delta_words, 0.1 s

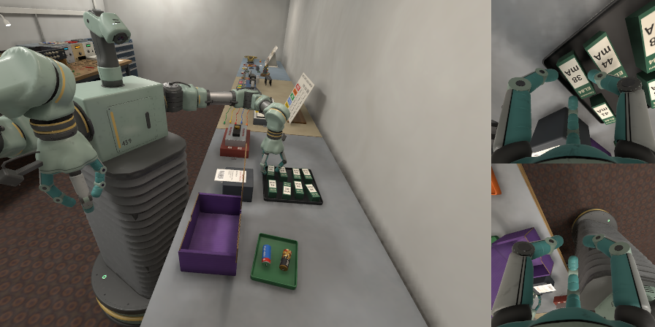R -309 338 365, 0 100 0, -68 0 74, 36, tips 0 -26 146, 22 13 147, -22 13 146. L 140 535 834, -1 100 0, 99 1 -13, 53, tips 0 34 147, 30 -17 147, -30 -17 147. Base. Camera 576, 4 53 85, 100 -7 0

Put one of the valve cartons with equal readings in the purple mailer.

R right 0 open 1t500500500i500500500m500500500 L down 9 tipaway 0 open 1t500500501i500500500m500500500 B500500500
